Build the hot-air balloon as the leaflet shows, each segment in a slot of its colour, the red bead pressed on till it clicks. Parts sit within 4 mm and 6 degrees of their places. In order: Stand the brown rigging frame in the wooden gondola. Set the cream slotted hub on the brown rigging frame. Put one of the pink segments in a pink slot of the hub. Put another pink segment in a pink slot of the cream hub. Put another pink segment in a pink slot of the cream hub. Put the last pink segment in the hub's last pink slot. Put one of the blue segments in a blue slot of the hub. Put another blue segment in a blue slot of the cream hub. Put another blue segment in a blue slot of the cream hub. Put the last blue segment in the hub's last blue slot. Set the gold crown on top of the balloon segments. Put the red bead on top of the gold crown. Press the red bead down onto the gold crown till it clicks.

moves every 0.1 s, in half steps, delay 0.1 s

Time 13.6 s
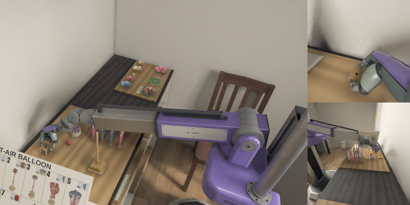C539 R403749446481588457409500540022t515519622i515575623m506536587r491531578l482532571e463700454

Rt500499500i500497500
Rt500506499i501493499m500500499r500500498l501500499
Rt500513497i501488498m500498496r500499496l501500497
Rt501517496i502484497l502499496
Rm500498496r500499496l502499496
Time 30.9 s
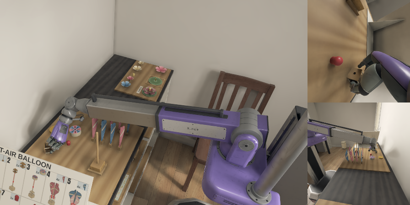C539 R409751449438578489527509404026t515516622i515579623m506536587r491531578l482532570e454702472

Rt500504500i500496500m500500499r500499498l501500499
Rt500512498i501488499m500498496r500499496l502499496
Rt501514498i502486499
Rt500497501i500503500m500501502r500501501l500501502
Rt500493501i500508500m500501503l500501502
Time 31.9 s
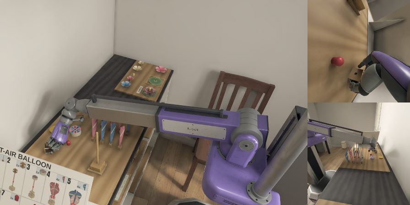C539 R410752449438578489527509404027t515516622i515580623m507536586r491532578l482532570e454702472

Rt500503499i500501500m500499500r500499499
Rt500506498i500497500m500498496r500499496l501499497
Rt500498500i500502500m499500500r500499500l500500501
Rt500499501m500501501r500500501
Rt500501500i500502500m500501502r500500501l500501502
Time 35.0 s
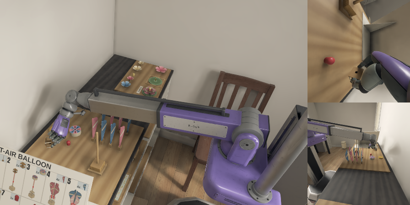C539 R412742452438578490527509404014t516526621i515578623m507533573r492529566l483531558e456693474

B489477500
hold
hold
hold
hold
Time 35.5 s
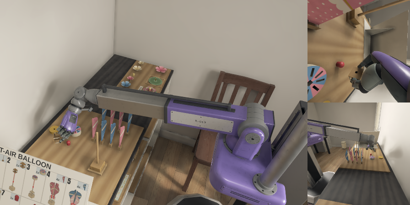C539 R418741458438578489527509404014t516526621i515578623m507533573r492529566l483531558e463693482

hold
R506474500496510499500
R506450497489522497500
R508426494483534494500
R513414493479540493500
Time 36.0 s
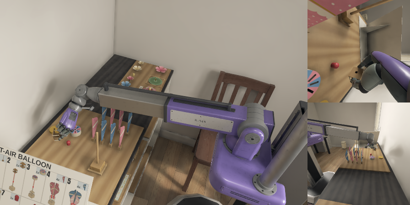C539 R419735458438578492517503402014t516526621i515578623m507533573r492529566l483531558e465689481

R517414489477544495500
R518422487477546495500
R520434486479546493500
R521440484479546493500
R522448483480548492500
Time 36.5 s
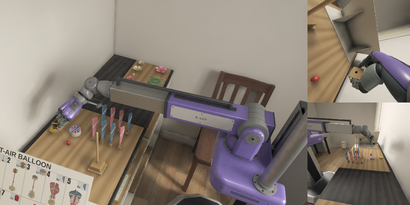C539 R423715455442582501476484404014t516526621i515578623m507533573r492529566l483531558e478675476

R521454484480548492500
R518460484479546490500
R518464484477544489500
R520468486479544487500
R520472486479544487500
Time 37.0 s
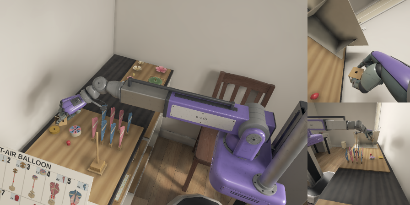C539 R428705451452588507438472427014t516526621i515578623m507533573r492529566l483531558e490667465

R518472487477546489500
R517474489476544490500
R518476487473544490500
R520478489472544492500
R521478487473544493500
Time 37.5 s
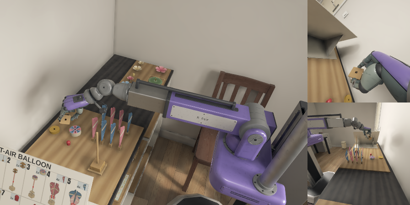C539 R433699447464593503412468464014t516526621i515578623m507533573r492529566l483531558e498661455

R523480489473544496500
R523480489472544497500
R524482487472544497500
R527482487473544499500
R530482487473546502500
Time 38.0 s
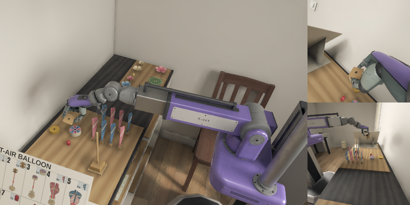C539 R438695444467594493406468509014t516526621i515578623m507533573r492529566l483531558e505658446

R530482487473546504500
R530484487473546507500
R532484487475546509500
R534484486476546510500
R535486484477546509500
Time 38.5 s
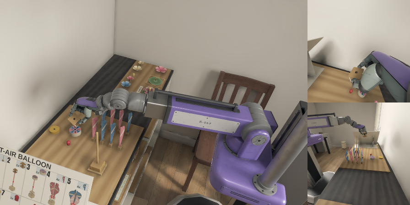C539 R446690440458590487420470552014t516526621i515578623m507533573r492529566l483531558e515656435

R537488483479546510500
R538488481479546513500
R539488483480546514500
R541488481483548514500
R541488481483550514500
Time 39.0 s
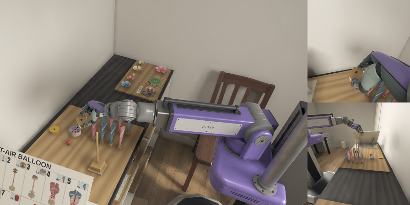C539 R454687435443582491452476584014t516526621i515578623m507533573r492529566l483531558e523656421

R542490480485548516500
R542490480486548514500
R544492478487550513500t499504499
R544492478487550513500
R538494481486546511500
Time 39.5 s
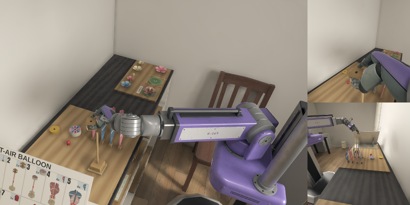C539 R465684430432573509495484599014t515526621i515578623m507533573r492529566l483531558e527656406

R531500486486542511500
R520514491490528507500
R508524497494514503500t501504500
R503520500
hold
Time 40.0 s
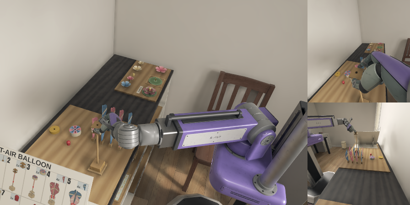C539 R470687427430569521522493597014t514526622i515578623m507533573r492529566l483531558e526657397

R501500501499500499500
hold
hold
R501500501499500504500
R501500501499500510500
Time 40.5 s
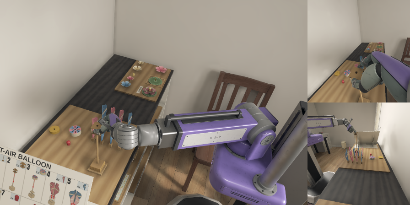C539 R470687427431569520522493597014t515526622i515578623m507533573r492529566l483531558e525658397

R503500503499500513500t502505499
R504500501497500511500
hold
hold
hold
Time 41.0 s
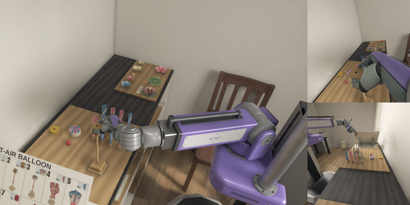C539 R470687427425564519522496597014t516526622i515578623m507533573r492529566l483531558e528660397

R501500504
R501502504
R501504501
R501506501
R501508501t499505499
R501506501
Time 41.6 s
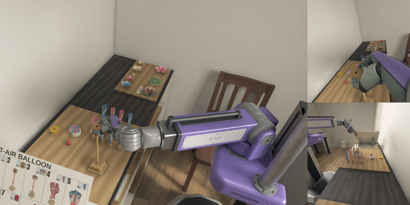C539 R470688427426564519522496597014t516526622i515578623m507533573r492529566l483531558e528661398

R501502501
hold
hold
R501512501
R501528501t501504499
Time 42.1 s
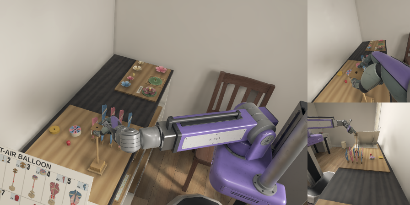C539 R470689427426564519522496597014t515526622i515578623m507533573r492529566l483531558e528661398

R501542501
R503548503
R503556503
R501560501500500500500
R501562501
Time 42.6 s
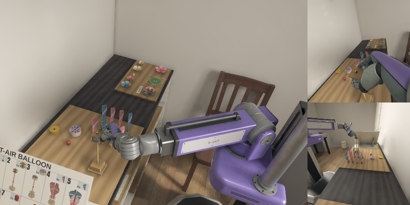C539 R470701427425564519522496597014t515526622i515578623m507533573r492529566l483531558e528671398

R501562501
R501562501
R501562501
R501562501
R501562501
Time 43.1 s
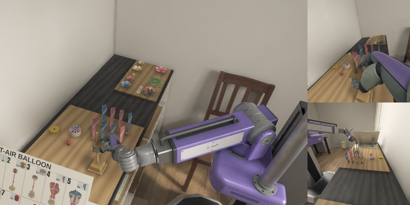C539 R470718427425563520522496597014t515526622i515578623m507533573r492529566l483531558e527684397

R503562503
R501562501
R501558501
R501554501
R501542501
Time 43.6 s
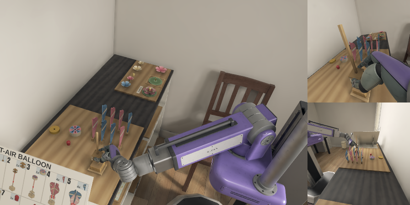C539 R470734427425563520522496597014t515526622i515577623m507533573r492529566l483531558e526698397

R501530501i500497500
R501514501t500501500i500499500r500500499
Rt500499500i500501500r500500501
Rr499500500
Rt500499500i500501500r500500499
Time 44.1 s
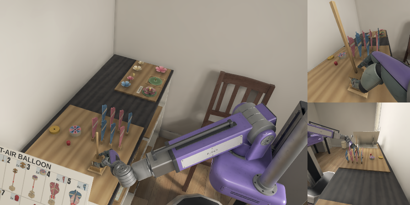C539 R470741427425564520522496597015t515525622i515578623m507533573r493529566l483531558e526704397

Rt500499500i500501500r500500499
Rt500497500i500503500
Rt500492500i500507499m500501503r500500503l500500502
Rt500489500i500508499m500500506r499500505l500499505
Rt500489500m500502511r499500505l499501508
Rm500503510r499500505l499501505
Rr500501503l500501504
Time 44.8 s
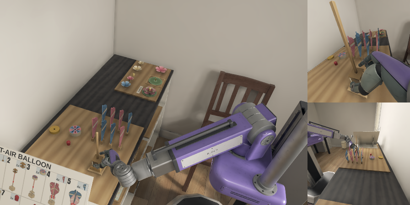C539 R470741427425564520522496597031t515514622i515587623m507533579r492529572l483530563e526703397

Ri500499500m500502504r500501503
Rl500501502
Ri500498500r500501502l500501502
Ri500498500r500501502l500501502
Rl500501502
R504498501l500501503
R513490498
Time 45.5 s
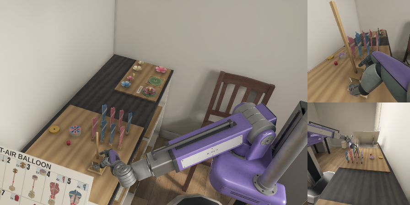C539 R470741427425564520522496597035t515510622i516585623m507536587r492531577l482532569e526703397

R524480496
R535470493
R540466491
R532470493
R524478496
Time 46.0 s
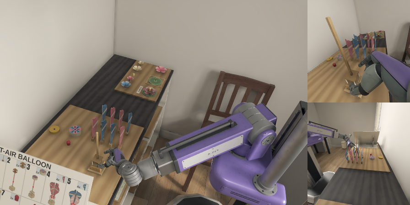C539 R476736425425564519522496597035t515511622i516585623m507536587r492531578l482533570e532699396

R513488498
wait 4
R501500501
hold
hold
hold
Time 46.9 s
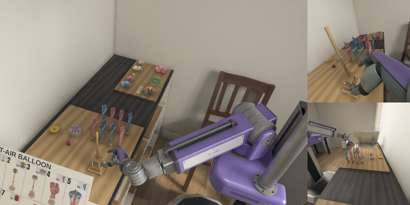C539 R479733424425564520522496597035t515511622i516585623m507536587r492531578l482533570e535696396

Rt500499500i500501500m500500501
Rt500495501i502506500m499506511
Rt500488500i505512498m498520527
Rt500483500i506516497m499549534
Rt500484499i506513497m501559524
Rm502544510
Rm501526500
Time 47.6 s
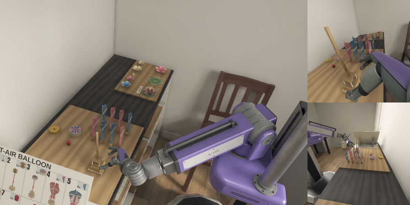C539 R479733424425564520522496597087t515493622i522602620m505589624r492531578l482533570e535696396

hold
hold
R493474504497500494500t500503500i500497501m500495500
R486448509496500487500t500507500i500494502m500494500
R476418516493502479500t500510500i500491503
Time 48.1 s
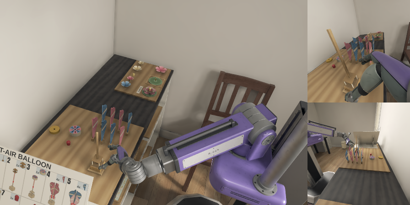C539 R478730425427566519522497597093t515491622i523602620m506602623r492531578l482533570e534695396

R470402521491502475500t500505500i500496501m500495500
R462394527491502472500t500504500i500496501m500495500
R455396537493502473500t500504500m500497500l501500500
R445410550493502473500t500508501i500496501m500496501r500499496l501499497
R437424564494502475500t500499500i500501500m500499500r499500500l500500501
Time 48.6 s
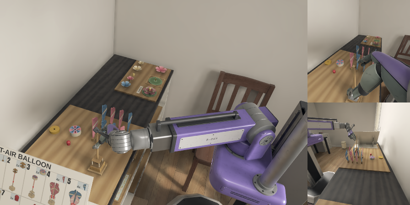C539 R470706431445583514523499597079t515501622i523594622m506595623r492531578l482533570e520669401

R430454574496502476500t500499500i501500500l500500501
R427484583497502480500i500501500
R429514587498500487500
R436534585500500492500
R441550582499502493500
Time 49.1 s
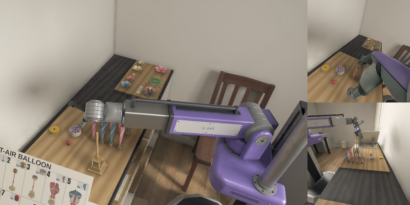C539 R452701451462592511524498597078t515501622i524594622m506594623r491531578l482532570e495657418

R444560577499502496500
R447568574499500499500
R451576573497500500500
R455580565
R459586558499502501500
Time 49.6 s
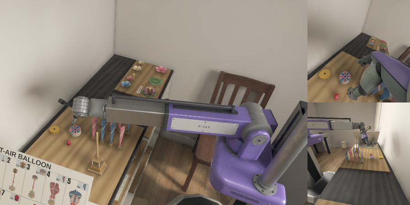C539 R437718471466593509525499597078t515501622i523594622m506594623r491531578l482532570e477669435

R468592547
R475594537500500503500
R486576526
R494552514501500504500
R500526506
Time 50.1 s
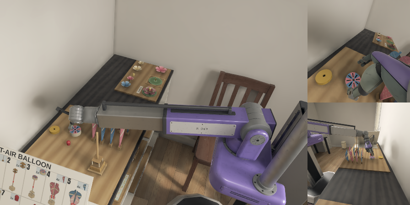C539 R429740481465593509525500597078t515501622i523594622m506594623r491531578l482532570e468689446

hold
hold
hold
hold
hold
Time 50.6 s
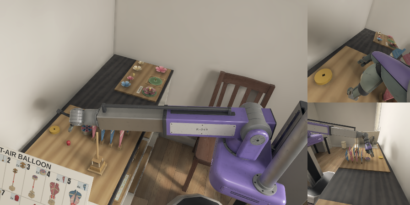C539 R429742481464593510525500597078t515501622i523594622m506594623r491531578l482532570e468692446

R503496500
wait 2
R503498500
hold
R503496500499498499500
R503492503497490497500
R504486504496478496500
R506484506494464494500
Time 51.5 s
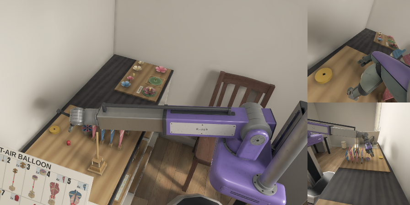C539 R429742481465593508522500597078t515501622i523594622m506594623r491531578l482532570e469691446

R507482507493454493500
R506484508494452494500
R507488507494450497500
R507490507496450499500
R507492507497450500500
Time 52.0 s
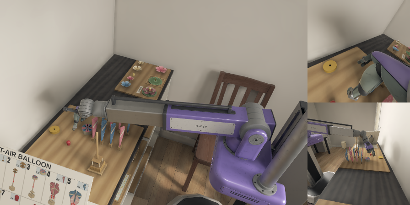C539 R430738482470595490484505599078t515501622i523594622m506594623r491531578l482532570e478686455

R507492507497448500500
R507494507497450500500
R509494508496450501500
R509496508494450500500
R509496506496448499500
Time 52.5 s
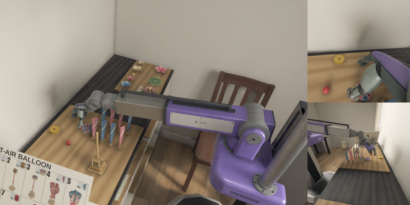C539 R432737483478595476442507581078t515501622i523594622m506594623r491531578l482532570e486685467

R509496506497448500500
R509498506496448501500
R509498506496448501500
R510500507496448501500
R511500506499448501500
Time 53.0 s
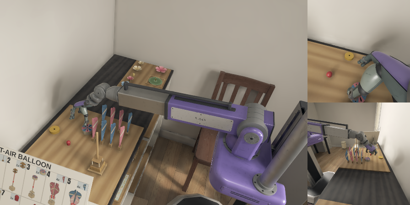C539 R434737484492594466412509547078t515501622i523594622m506594623r491531578l482532570e487685482

R514502506499450501500
R514504506497450500500
R518506507496448501500
R521508507497448503500
R527514510497450503500
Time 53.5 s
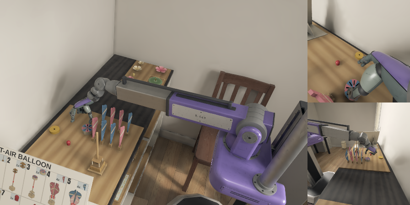C539 R438738485507593464400509503078t515501622i523594622m506594623r491531578l482532570e484686495

R528518508497452503500
R524514507497460500500
R516506504497472500500
R508502500499484499500
R504498499500494500500
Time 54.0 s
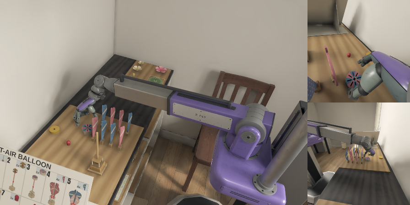C539 R443742487519593467406506466078t515501622i523594622m506594623r491531578l482532570e481690504

R503498500
hold
R501498501
hold
R503504500t500503500i500497501m500497500
R503520500t500504500i500498500r500500499l501500500
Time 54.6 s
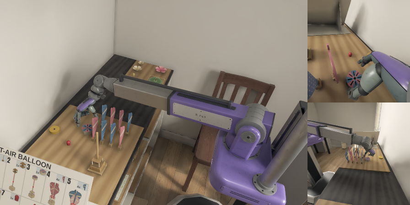C539 R444742487520592467407507463078t515501622i523594622m506594623r491531578l482532570e481691505

R501532499t500501500m500499500
R500538500t500501500i500499500m500499500
R503538500t500505500i500496501m500497500r500500497l501500499
R503532500t500500499i501500500m500499500r500500499l500500501
R503520500t500499500i501500500
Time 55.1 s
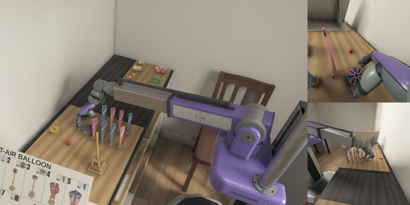C539 R444750487520592467407507463071t515505622i523591623m506591623r491531578l482532570e480698505

Ri500501500r500500501
Rt500499500
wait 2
Rt500504500i500496500m500496500
Ri500495500m500495500
Rt500504500i500494500m500495500
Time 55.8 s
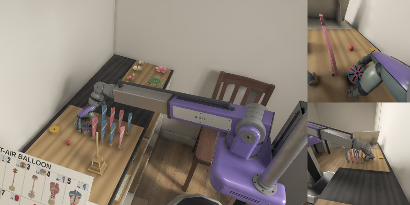C539 R444753487520592467407507463070t515505622i524590623m506590623r491531579l481532571e480700505

Rt500503500i500493500m500495500
Ri500492500m500495500
Rt500503500i500493500m500495500
Rt500503500i500498500m500495500
Rt500499500m500495500
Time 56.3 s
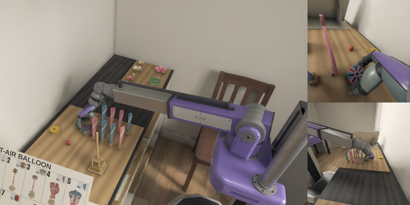C539 R444753487520592467407507463057t515509622i524580623m506582623r491531579l481532571e480700505

Rt500503500i500498500m500499500r500500499
Rt500509499i500494500m500497499r500499497l501500498
Rt500516498i499492500m500494499r500499496l502499496
Rt500516498i499491500m500492499r500499496
R503490500t500516497i499489499m500490498r500499496l502500496
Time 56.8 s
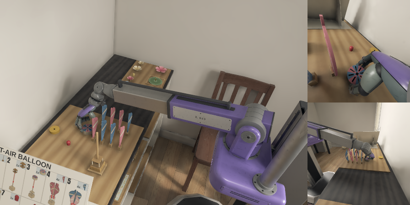C539 R444753487520592467407507463054t516511622i524580623m506581623r491531577l482531569e480700505

R501476501r500499496l502500496
R501462501r500499496l501500496
R503454500r500499496l501499496
R503454500r500499496l501499496
R500460500r500499496
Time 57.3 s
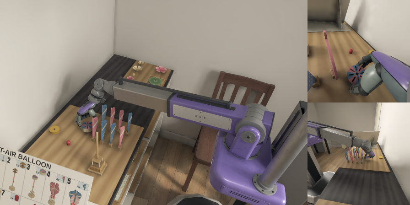C539 R444747487520593467407507463053t515512622i524579623m506580623r491529572l483531562e481695505

R500474500r500499496l500500498
R503486500r500500496
R503494500
Rr500500496l500501499
hold
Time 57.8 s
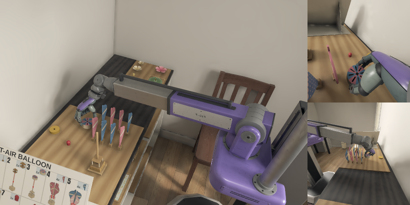C539 R444741487520593467407507463053t515512622i524579623m506580623r492528567l483530558e481690505

R500486494500502500500
R494466483500506500500
R491440469501512501500
R493418456503518500500
R497402446503520500500
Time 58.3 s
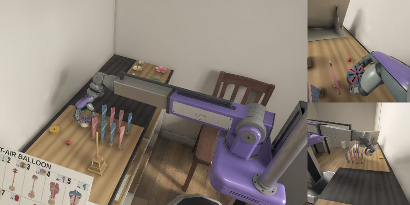C539 R442733482517593467405507469053t515512622i524579623m506580623r492528565l483531557e481684501

R502400441501520501500
R514404438500520500500
R524410433500518500500
R535416428500518500500
R543424422499516501500
